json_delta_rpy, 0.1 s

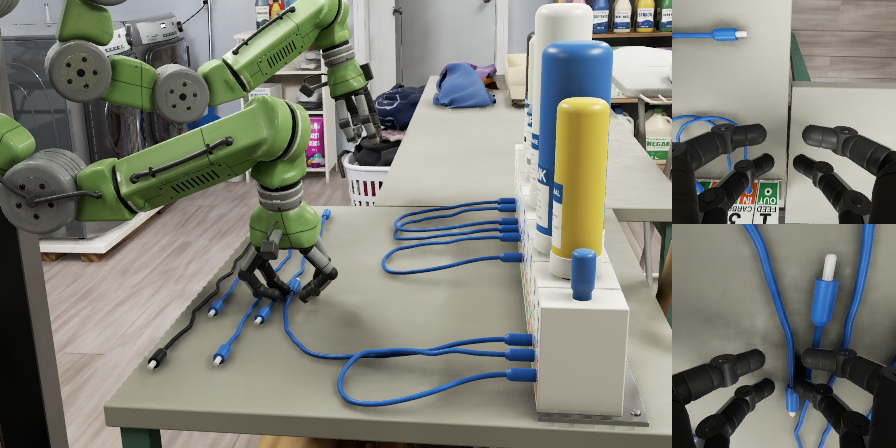R 442 -92 14, 0 22 -97, -100 0 0, 26, tips 18 -21 130, 18 21 130, -18 15 146, -18 -17 147. L 483 398 134, 30 0 -96, 0 100 0, 26, tips 18 21 131, 18 -21 130, -18 -16 146, -18 16 146. Base. Camera 709 -1188 463, -17 94 -29, 98 17 -4

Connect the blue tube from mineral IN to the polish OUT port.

{}
